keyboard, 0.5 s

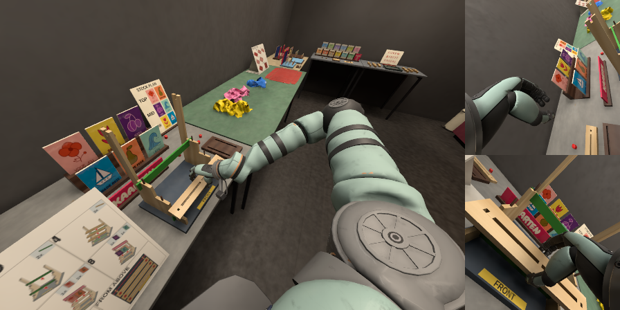R -91 476 353, -22 97 14, -87 -26 42, 42, tips 13 9 104, 21 63 106, 5 63 105. L -487 226 74, -10 96 24, 29 26 -92, 18, tips 13 -24 105, 20 -54 105, 6 -54 105. Base. Head -33 38. Camera 585, 4 69 73, 100 -6 0

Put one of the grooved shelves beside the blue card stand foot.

R> a1 f2 s1 x15 L> d1
